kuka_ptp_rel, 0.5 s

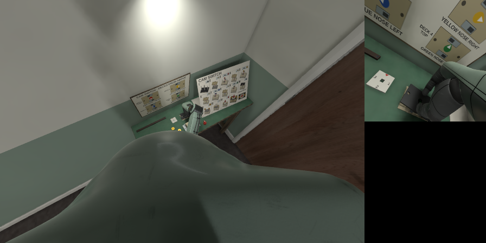R joints 26 12 73 25 -55 -43, 618 -165 39, 2 0 -100, 99 14 2, 10, tips 20 36 149, 21 78 150, 8 52 89, -13 48 80. Torso joints 805. Camera 92 -14 965, 44 -10 -89, -22 -98 0

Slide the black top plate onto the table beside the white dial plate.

GRIP(0.4)
SET_thumb({thumb_x -0.5, thumb_y 6.3, thumb_z 0.0})
SET_index({index_x 0.3, index_y -5.9, index_z 0.2})
